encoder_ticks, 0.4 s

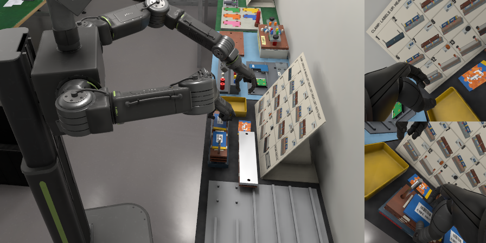R joints 90 -1 -115 80 62 -73 109, 532 69 54, -11 3 -99, 95 -29 -11, 27, tips 13 12 92, 13 66 92, 5 38 53, -9 36 47, -18 35 43. L joints 95 35 -115 77 77 -36 36, 660 175 108, 0 0 -100, -96 29 0, 30, tips 12 -18 105, 20 -60 105, 5 -61 105, -8 -34 55, -18 -33 50. Torso joints 697. Base. Camera 205 -932 899, 14 76 -63, 98 -18 -1
3070,2036,742,2955,2757,1221,3283,27,13,12,92,13,66,92,5,38,53,-9,36,47,-18,35,43,3131,2447,736,2922,2930,1634,2458,30,12,-18,105,20,-60,105,5,-61,105,-8,-34,55,-18,-33,50,697,0,0,2048

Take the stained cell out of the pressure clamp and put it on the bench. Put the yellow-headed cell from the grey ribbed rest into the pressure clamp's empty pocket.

3071,2028,725,2966,2717,1212,3319,12,13,25,88,15,53,87,5,38,53,-9,36,47,-18,35,43,3130,2447,736,2921,2931,1634,2456,30,12,-18,104,20,-60,105,5,-61,105,-8,-34,54,-18,-33,49,697,0,0,2048
